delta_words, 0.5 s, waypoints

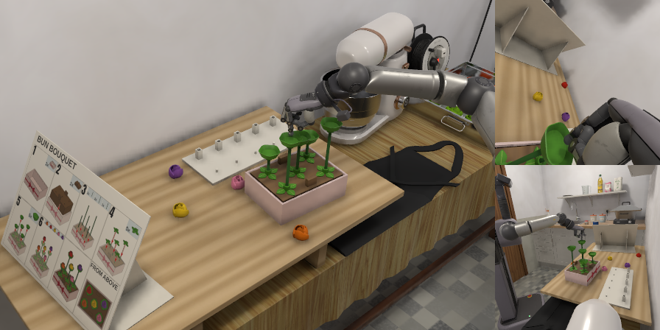R 124 805 1228, -19 98 4, -97 -19 16, 0, tips 18 37 68, 15 39 104, 5 36 62, -9 34 56. Base. Camera 1167, 1 59 80, 100 -2 0

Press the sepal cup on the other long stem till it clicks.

R right 2 down 30 near 3 tipaway 0t500500500i499501501m500500500r500500500 B500500500
